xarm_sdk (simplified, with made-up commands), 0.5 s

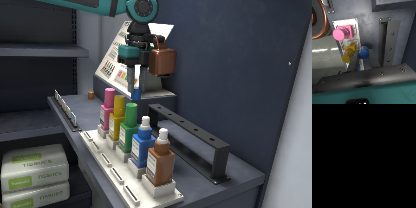R 716 11 979, 0 0 -100, 86 50 0, 29. Camera 650 -708 1165, 17 94 -31, 99 -15 9
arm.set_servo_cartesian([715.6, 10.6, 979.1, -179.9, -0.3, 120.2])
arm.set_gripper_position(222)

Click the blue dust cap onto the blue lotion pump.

arm.set_servo_cartesian([723.5, -129.1, 1026.2, -179.7, 0.0, 120.2])
arm.set_gripper_position(4)
